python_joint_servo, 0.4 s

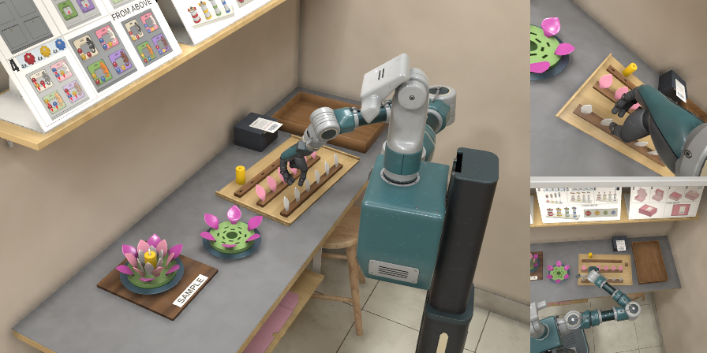R joints 93 103 -100 134 62 -66 53, 367 -364 86, -12 4 -99, 95 -27 -13, 16, tips 15 30 124, 23 60 125, 6 62 125, -10 40 65, -21 39 59. Torso joints 648. Base. Camera -10 1113 1125, 25 -79 -56, -95 -30 0
arm.servo_j([1.631, 1.799, -1.749, 2.334, 1.076, -1.154, 0.919])
arm.gripper.move(0.016)
arm.move_thumb(0.015, 0.030, 0.124)
arm.move_index(0.023, 0.060, 0.125)
arm.move_middle(0.006, 0.062, 0.125)
arm.move_ring(-0.010, 0.040, 0.065)
arm.move_little(-0.021, 0.039, 0.059)
torso.move(0.648)
base.move(0.000, 0.000, 0.000)

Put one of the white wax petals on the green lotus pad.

arm.servo_j([1.621, 1.799, -1.760, 2.334, 1.059, -1.139, 0.928])
arm.move_thumb(0.014, 0.031, 0.124)
arm.move_index(0.023, 0.062, 0.125)
arm.move_ring(-0.010, 0.040, 0.066)
arm.move_little(-0.021, 0.040, 0.059)
